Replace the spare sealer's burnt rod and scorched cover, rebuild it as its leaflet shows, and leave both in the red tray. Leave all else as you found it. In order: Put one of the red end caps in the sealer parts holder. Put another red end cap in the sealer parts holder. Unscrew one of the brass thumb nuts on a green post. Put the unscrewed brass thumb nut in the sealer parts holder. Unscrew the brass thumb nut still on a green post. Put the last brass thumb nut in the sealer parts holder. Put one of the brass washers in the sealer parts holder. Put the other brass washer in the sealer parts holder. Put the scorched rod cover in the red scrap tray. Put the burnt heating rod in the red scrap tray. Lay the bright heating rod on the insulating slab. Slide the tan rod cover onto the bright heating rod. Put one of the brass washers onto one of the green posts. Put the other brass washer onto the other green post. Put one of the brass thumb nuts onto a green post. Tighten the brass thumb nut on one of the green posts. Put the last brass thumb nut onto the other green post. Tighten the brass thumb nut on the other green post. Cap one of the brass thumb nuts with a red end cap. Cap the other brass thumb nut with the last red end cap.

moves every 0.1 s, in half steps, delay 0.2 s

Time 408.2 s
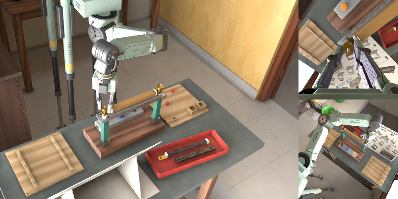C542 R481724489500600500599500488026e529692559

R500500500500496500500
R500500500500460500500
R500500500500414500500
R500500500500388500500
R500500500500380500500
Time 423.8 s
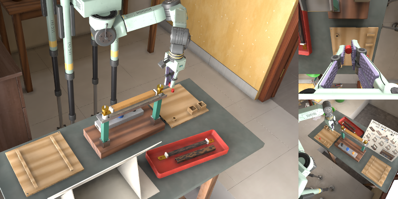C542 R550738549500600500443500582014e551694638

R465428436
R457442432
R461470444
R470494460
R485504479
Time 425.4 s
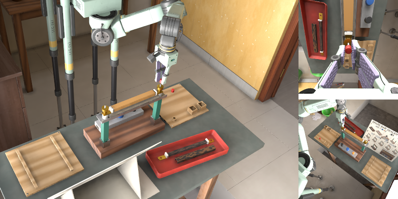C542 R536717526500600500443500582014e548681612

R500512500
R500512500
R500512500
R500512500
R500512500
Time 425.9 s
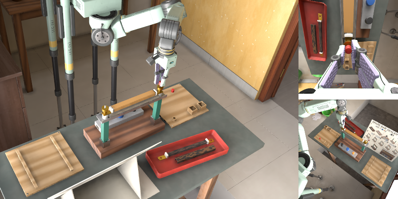C542 R536720526500600500443500582014e548682612

R500512500
R500516500
hold
R500498498
hold
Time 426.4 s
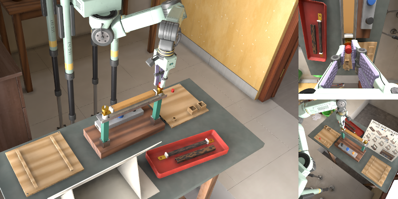C542 R536722526500600499443501582014e549683613

R500498500
hold
hold
hold
R500496500500500500512
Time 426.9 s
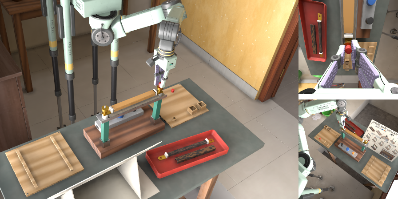C542 R536722526500600500443500582014e549683613

hold
hold
hold
R500500500
hold
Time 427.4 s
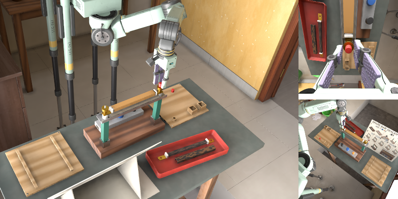C542 R536721526500600500443500582026e549683613

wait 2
R500482500
R502466502500500500504
R509464514
R520474533
R535496558
R542518576
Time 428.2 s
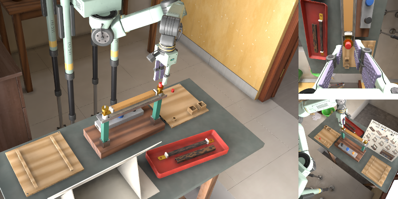C542 R536716526500600500443500582029e548681613

R544540582
R538554580
R532566578
R528572574
R524576571
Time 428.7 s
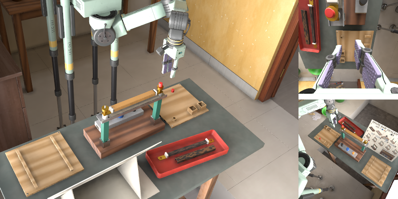C542 R547722546500600499443501582030e550687632

R521576567e488540574
R521580567e474514575
R519580567e472514573
R519580567e475532569
R519580565
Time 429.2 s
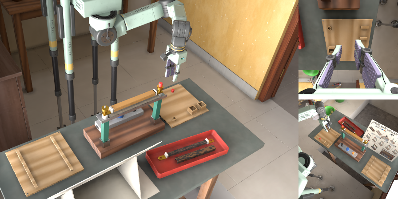C542 R553742564500600499443500582030e547698653

R519580565
R519582569
R521580567
R521572561
R516560547
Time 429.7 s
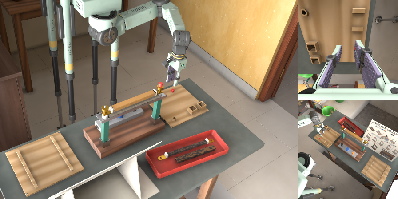C542 R559764582500600499443500582030e540709671

R511542529
R505522512
R502508504
hold
hold
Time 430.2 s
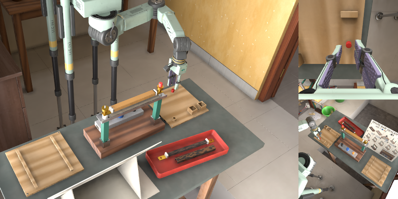C542 R562777592500600499443500582030e535717679

R500520500
R500538502
R500538502
R500526500
R500514500
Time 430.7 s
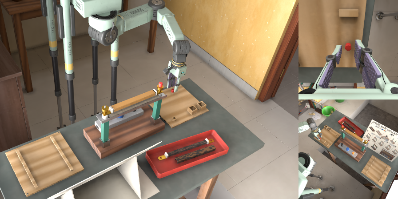C542 R562783593500600500443500582030e535719679

hold
hold
R500498500500500500479
hold
hold
hold
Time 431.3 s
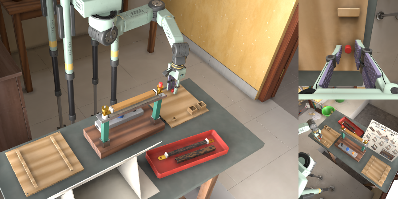C542 R562785593500600500443500582030e535720679

hold
hold
hold
hold
hold
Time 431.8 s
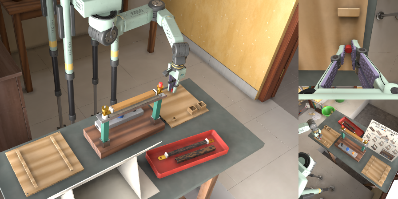C542 R562785593500600500443500582014e535720679

hold
R500488500
R496472496
R483456481
R468446462
R453442444
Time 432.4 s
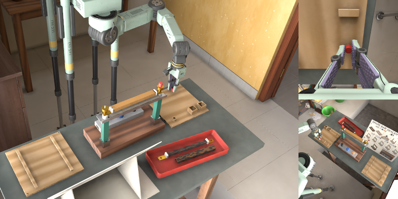C542 R562782592500600500443500582014e535719679

R443438431
R438440427
R436438425
R436440425
R436440425
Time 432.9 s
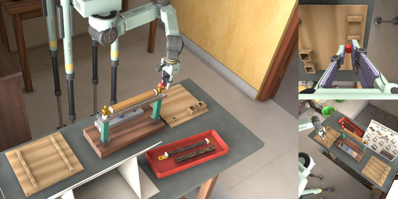C542 R549767578500600500443500582014e542709668

R436442425
R436440425
R438440425
R440442425
R438442425
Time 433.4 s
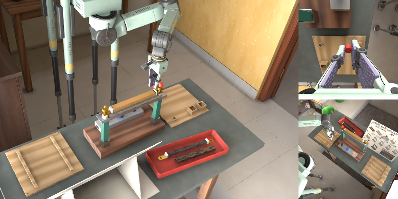C542 R532751558500600500443500582014e550697646

R438442423e499462402
R438444423e503486394
R438446421e497488392
R438448419
R440450419
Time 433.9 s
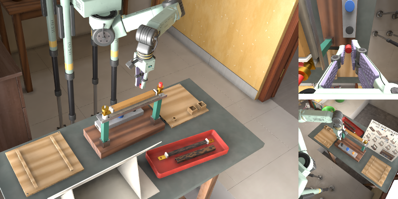C542 R515735538500600500443500582014e551687620

R440452415e473492391
R440454413e470500388
R442460411
R442462411
R442470409
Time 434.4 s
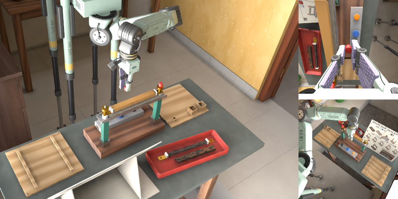C542 R499722516500600501443499582014e544682591

R448480411
R462492428
R476500451
R491502476
R498502492
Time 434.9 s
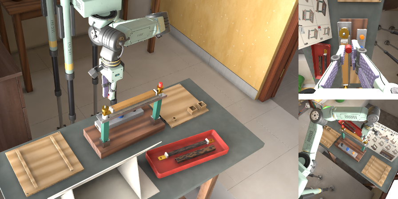C542 R485714493500600501443499582014e528678568

hold
hold
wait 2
R500502498
R496506496
R494508496
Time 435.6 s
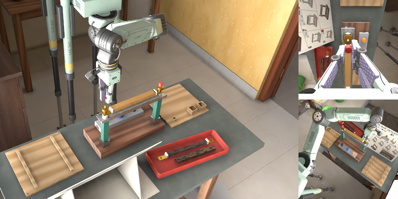C542 R483715490500600500443500582014e526678565

R494508494
R494508494
R494508494
R496510498
R498510500
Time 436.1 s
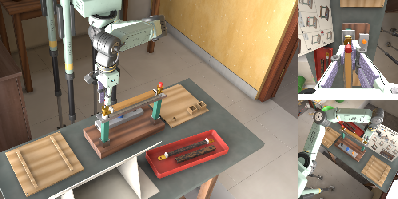C542 R482717488500600500443500582014e526679564

R500512500
R500512500
R500512500
R500512500
R500512500
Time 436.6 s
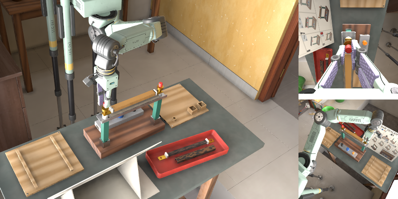C542 R481720488500600500443500582014e526680564

R500512500
R500512500
R500514500
hold
hold
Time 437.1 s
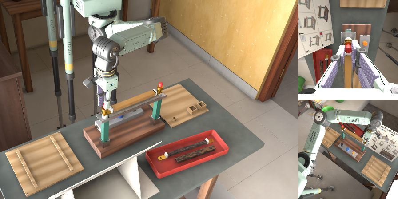C542 R481721488500600499443500582014e527681564

R500506498502500500512
R500502498
R500500500
hold
hold
hold
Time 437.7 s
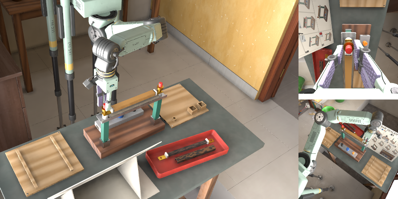C542 R481722488500600500443500582026e527681563

hold
R500484500
R502466502500500500534
R503456516
R508454534
R517458563
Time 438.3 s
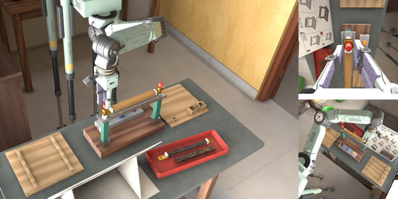C542 R482718488500600500443500582028e526680564

R526466587
R527474599
R527478603
R527484601
R527486599502500500500
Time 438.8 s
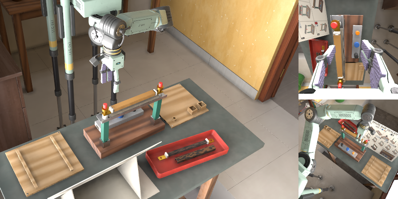C542 R486708506500600499443500582060e533675578

R527490595
R524496585
R515510559
R510518535
R503514514
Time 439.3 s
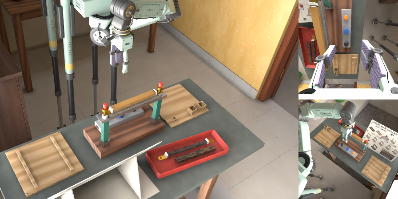C542 R493705531500600499443501582060e543676600

hold
hold
hold
hold
hold
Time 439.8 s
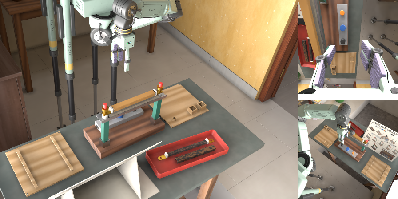C542 R494707536500600500443500582060e545678604

hold
hold
hold
hold
hold
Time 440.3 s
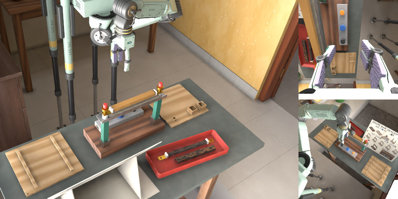C542 R494707535500600500443500582060e545678604

done
